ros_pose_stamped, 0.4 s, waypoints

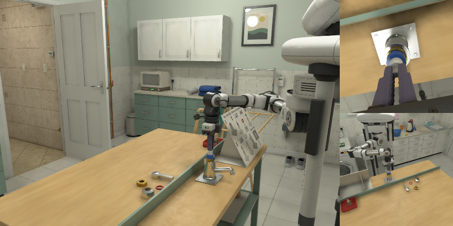R 592 132 979, 0 1 -100, 39 -92 -1, 8. Base. Camera -261 1020 1407, 78 -59 -21, -61 -80 0
pose: {position: {x: 0.5921, y: 0.1318, z: 0.9785}, orientation: {x: -0.980, y: -0.201, z: 0.001, w: 0.003}}
gripper: {position: 0.0080}
base: {forward: 0.0000, left: 0.0000, turn_left: 0.000}

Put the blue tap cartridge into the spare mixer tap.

pose: {position: {x: 0.5912, y: 0.1322, z: 0.9685}, orientation: {x: -0.980, y: -0.201, z: 0.001, w: 0.003}}
gripper: {position: 0.0000}
base: {forward: 0.0001, left: 0.0000, turn_left: 0.000}
